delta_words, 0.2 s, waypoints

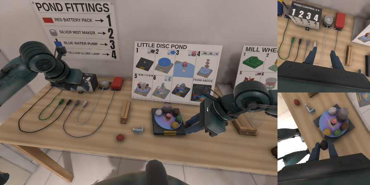R 186 383 247, -41 90 17, 38 0 92, 26. L -245 314 393, 6 87 49, 99 0 -12, 45. Base. Camera 468, 0 66 75, 100 0 0

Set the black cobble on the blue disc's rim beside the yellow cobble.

R left 70 down 6 away 36 cw 10 close 26 L down 1 tipaway 0 B500501500
